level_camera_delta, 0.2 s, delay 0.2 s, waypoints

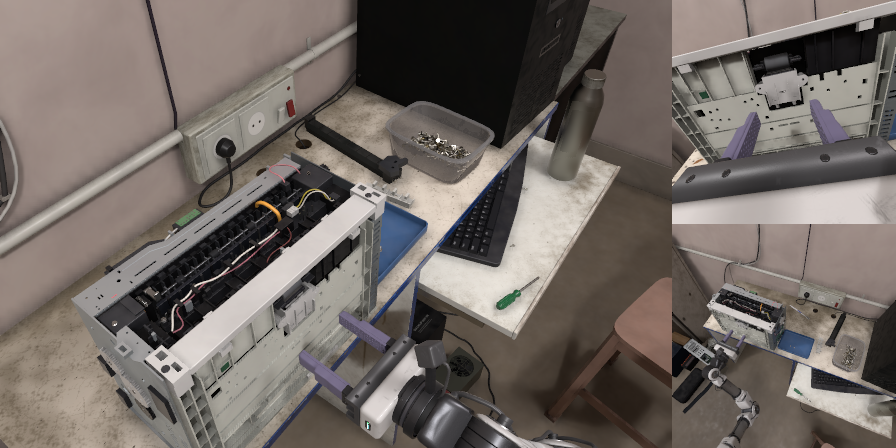R -15 603 403, -76 1 65, 65 -2 76, 66. Camera 1521, -1 70 71, 100 1 0

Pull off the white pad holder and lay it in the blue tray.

R491502511499500499496
